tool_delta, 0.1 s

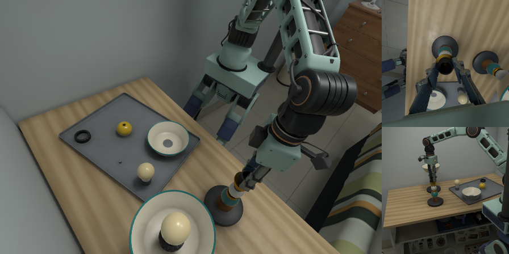R 225 439 231, 0 100 -1, -33 -1 -94, 38. Camera 667, 13 75 65, 99 -17 0

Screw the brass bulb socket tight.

R500500499500499557491
